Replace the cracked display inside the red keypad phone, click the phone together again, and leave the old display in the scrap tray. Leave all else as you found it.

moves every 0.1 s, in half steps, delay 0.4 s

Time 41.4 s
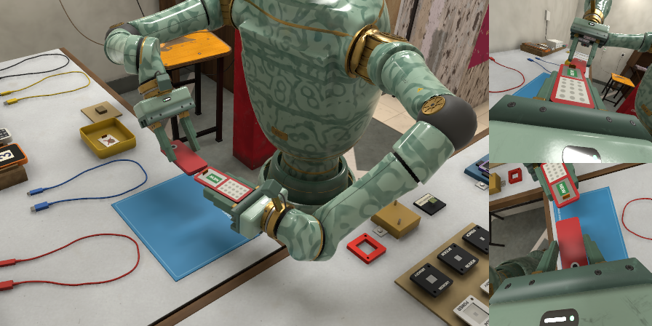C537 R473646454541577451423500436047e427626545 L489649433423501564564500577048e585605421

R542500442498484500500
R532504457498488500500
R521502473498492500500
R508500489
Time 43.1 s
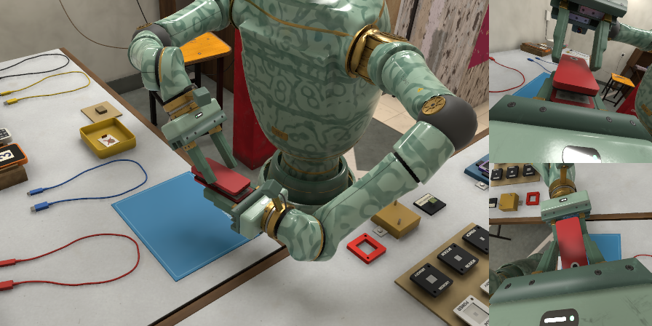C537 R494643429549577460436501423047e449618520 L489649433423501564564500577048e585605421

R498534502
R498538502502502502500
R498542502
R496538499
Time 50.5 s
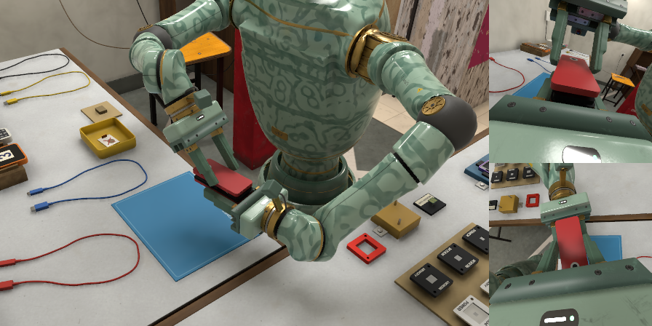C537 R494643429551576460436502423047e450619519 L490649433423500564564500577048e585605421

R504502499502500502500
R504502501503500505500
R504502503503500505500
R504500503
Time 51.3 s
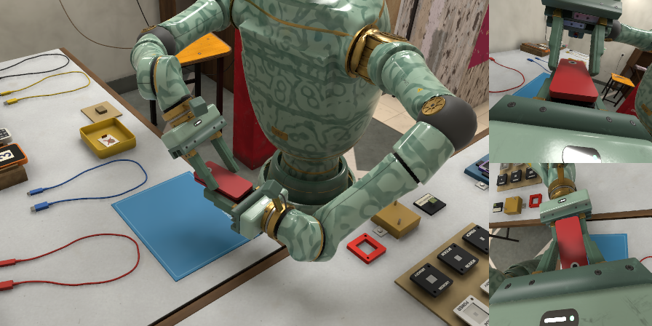C537 R494645428553577464436509424047e452619518 L490649433423500564564500577048e585605421

R502504502
R500506502
R500504500
hold
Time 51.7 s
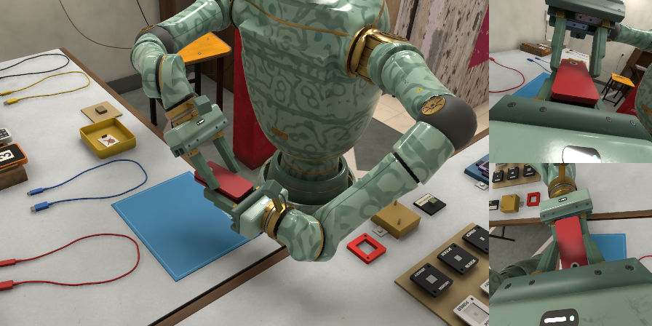C537 R495645429551577462436504423047e451619519 L490649433423500564564500577048e585605421

R500502502
hold
hold
hold
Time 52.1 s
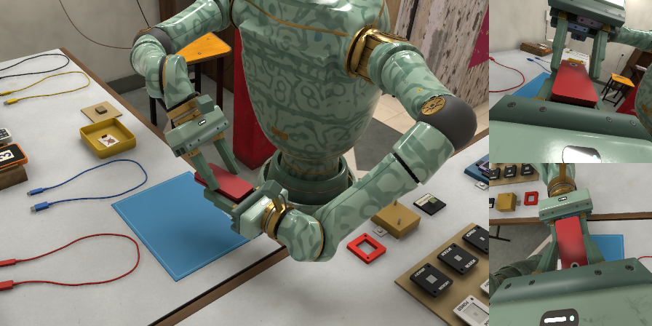C537 R495646429550577459436501423047e450620520 L490649433423500564564500577048e585605421

R500510500
R500520502
R500528502
R500534502
R500538502
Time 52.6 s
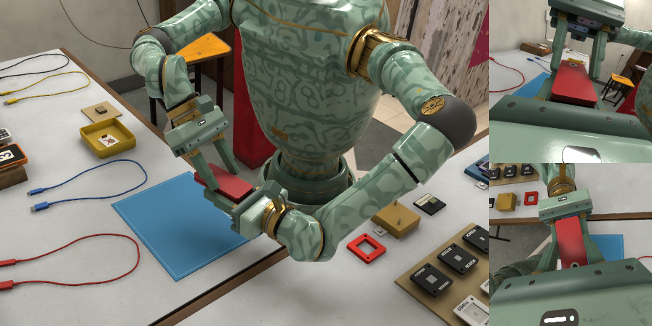C537 R494646429550577459436501423047e449620520 L489649433423500564564500577048e585605421

R500542502
R500540500
R498534500
R500520500
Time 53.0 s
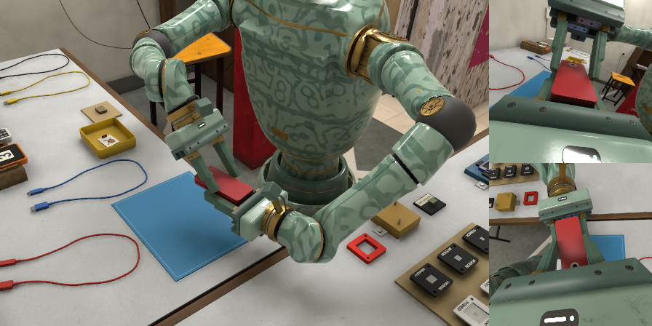C537 R495648429551576459436501423047e449622520 L490651433423502564564500577048e585606421

R500504502
R500492502 L500482502
R502486500
R502490500
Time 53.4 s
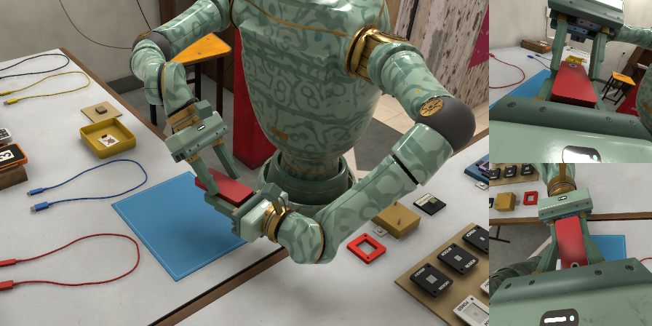C537 R495648429551575458436501423047e449623520 L490651433423502563563500577048e584606421

hold
hold
hold
hold
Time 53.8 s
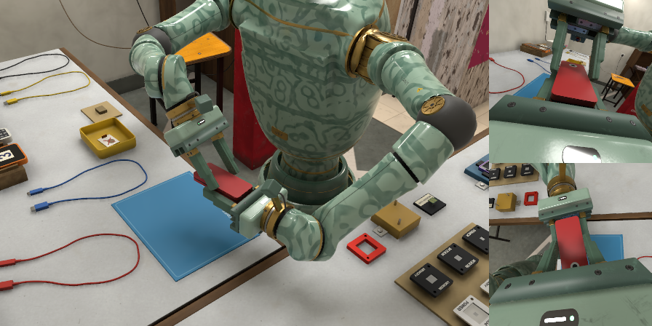C537 R494645429550577459436501423047e449620520 L489648433423500564564500577048e585605421

L502504502498500500522
hold
hold
hold
L502500498
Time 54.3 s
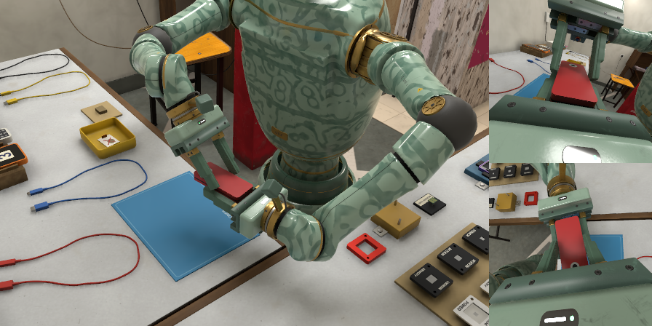C537 R494645429549577459436501423047e449620520 L489648433423499564564500577048e585605421

L514500490
L530500477
L551498460e524498502
L565498448
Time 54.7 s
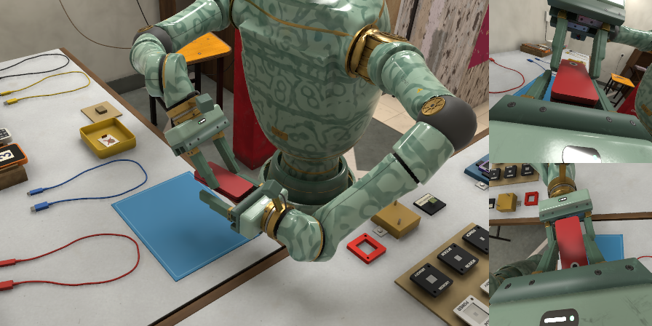C537 R494645429549577460436501423047e450619519 L489649433423500564564500577070e585605421

L573494441
R498500502 L577488438
R485506504500504500500 L575476439
R465518504500508500500 L565466448
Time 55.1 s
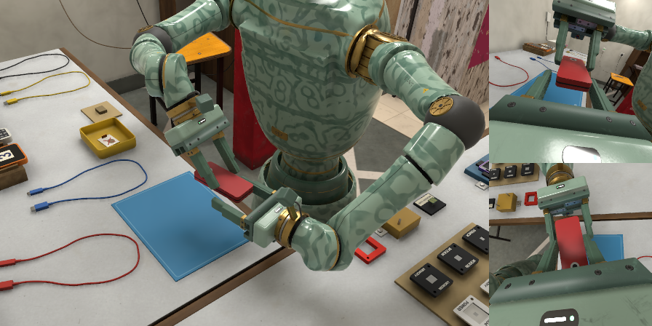C537 R494645429549577460436501423047e450619519 L497649427423500564564500577070e588605421

R440530508500510500500 L547466461
R419542509500514500500 L531474475
R409548511500516502500e466536535 L516486488
R409550511500518502500e470536536
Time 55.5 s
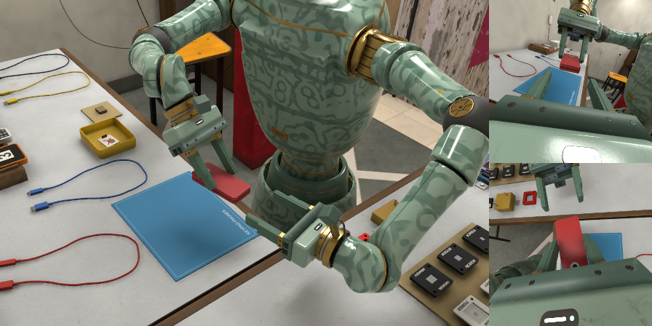C537 R491647429548577458434501425047e448621521 L514645413423501563563500577070e598606423

R413554510500518500500
R423560510500514500500 L500498502
R452568506500508500500
R483564503500504502500
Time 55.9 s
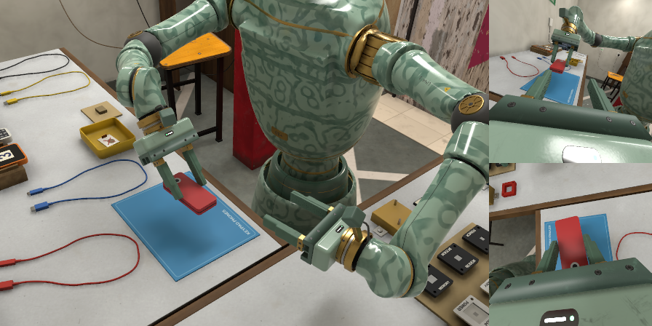C537 R475655431544577454427501432047e442625526 L518641409423501564564500577070e600605423

R498550502
R500530500
R502514502
R502504500
